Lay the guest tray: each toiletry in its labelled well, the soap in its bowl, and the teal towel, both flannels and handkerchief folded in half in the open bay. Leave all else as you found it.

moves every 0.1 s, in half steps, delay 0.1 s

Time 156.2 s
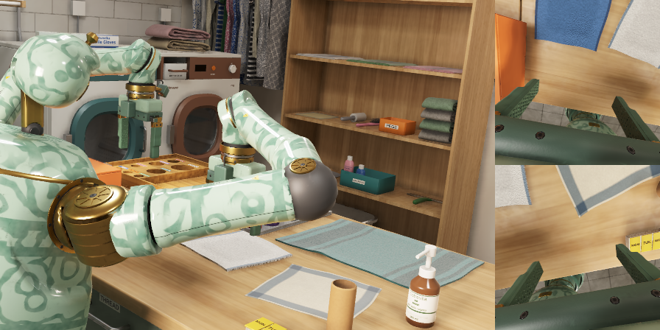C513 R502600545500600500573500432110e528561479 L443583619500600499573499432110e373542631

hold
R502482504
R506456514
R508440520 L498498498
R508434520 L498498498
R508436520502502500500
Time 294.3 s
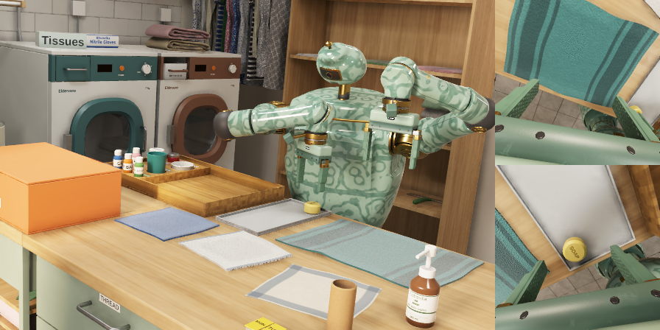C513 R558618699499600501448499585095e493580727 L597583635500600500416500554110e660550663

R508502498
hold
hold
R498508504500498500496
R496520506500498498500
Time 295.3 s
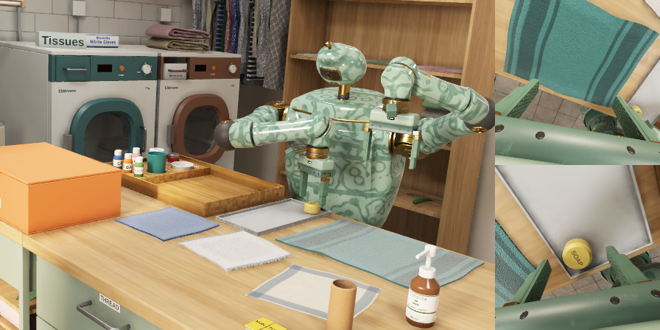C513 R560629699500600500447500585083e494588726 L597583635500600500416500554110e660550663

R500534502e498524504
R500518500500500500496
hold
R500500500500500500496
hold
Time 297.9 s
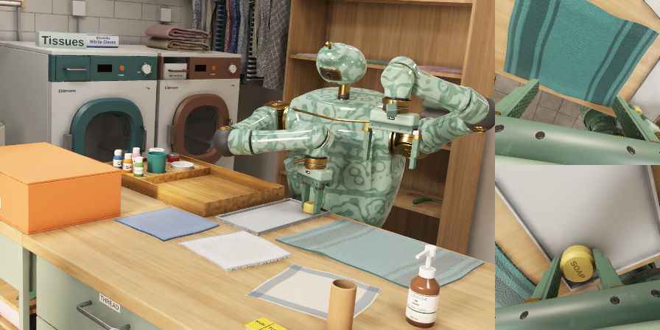C513 R560635699501600500446500584046e494593727 L597583635500600500416500554110e660550663

R500458502
R500440502
R498434502
R494446502500502500500
R490464504500506500500e496484502
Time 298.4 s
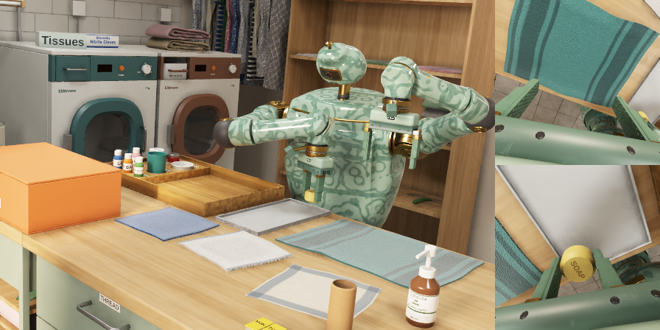C513 R559625699501600500447500585046e494585726 L597583635500600500416500554110e660550663

R478480508500514500500
R466488512500520500500
R448492518500522500500
R436492523500522502500
R422492529500522502500
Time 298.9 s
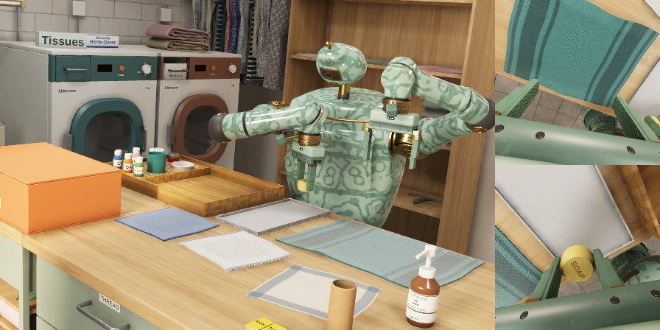C513 R552619702501600500458500591046e488583730 L597583635500600500416500554110e660550663

R414492535500522500500e433506563
R406494541500522500500e431508575
R402496545502522500500e431504585
R400496547502522500500e433500595
R400496551500522502500e441498602
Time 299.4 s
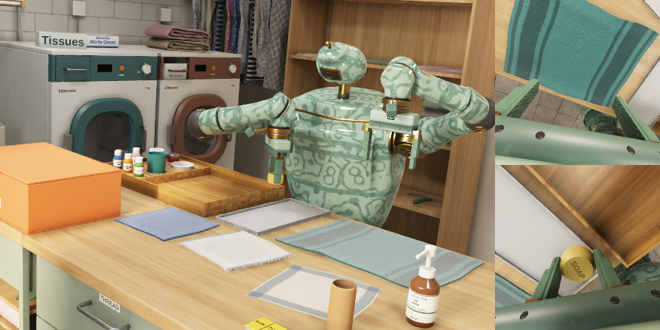C513 R529618711500600500477501597046e470584748 L597583635500600500416500554110e660550663

R402496555500522502500e449498608
R406496559500522500500
R412498559502522500500
R419498561502522502500
R429498563500522502500
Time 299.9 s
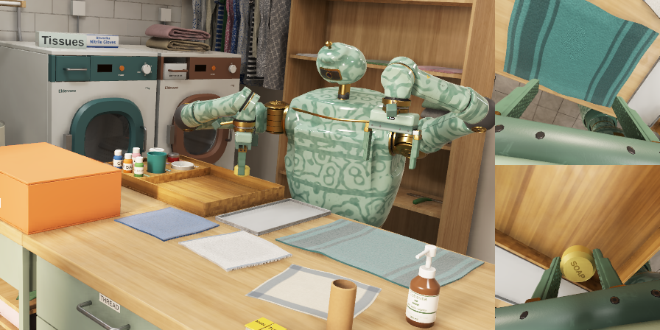C513 R503617725500600499497501600046e457584777 L597583635500600500416500554110e660550663

R437498567500522500500
R439500572502522500500
R439500572502524500500
R439500576500524500500
R441498578500524502500
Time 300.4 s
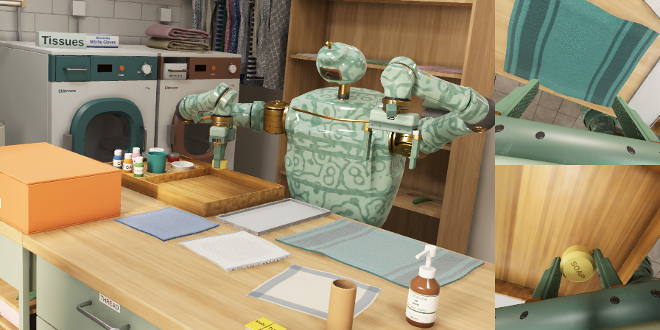C513 R486617743500600500518500598046e457582806 L597583635500600500416500554110e660550663

R441498580500522502500
R441500580500524500500
R445500576500524500500
R447500574502524500500
R451500570502522500500
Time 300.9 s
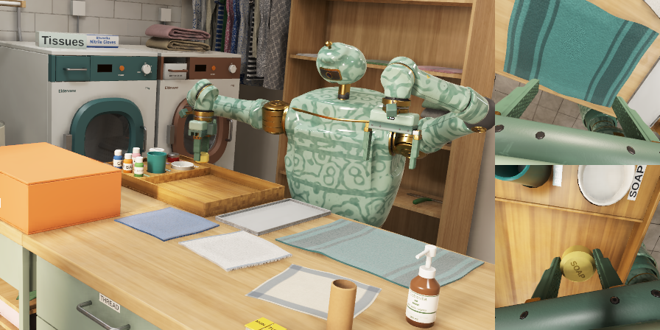C513 R471617763500600499539501592046e467577834 L597583635500600500416500554110e660550663

R453500564500522500500
R460502558500522502500
R464504552500520502500
R470512544502516500500e528500530
R476522538502512500500
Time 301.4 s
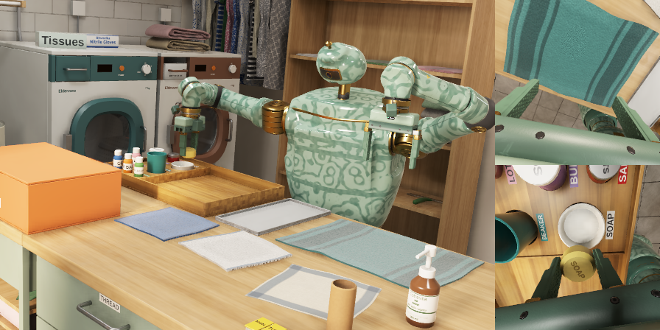C513 R459618779500600499556501583046e479573849 L597583635500600500416500554110e660550663

R482524528500508500500
R488520520
R496510510500502500500
hold
hold
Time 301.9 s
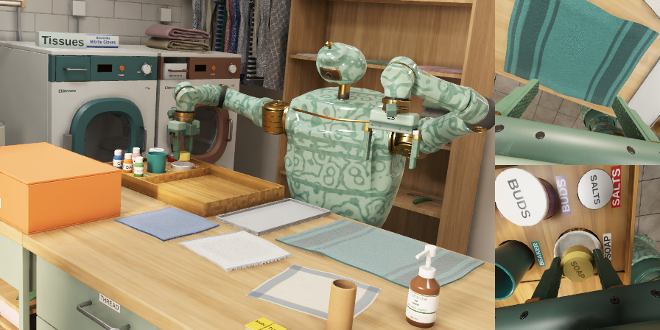C513 R455623786500600500561500579046e483574853 L597583635500600500416500554110e660550663

R500506500
R500514500
R502518500
R502516500
R502516500
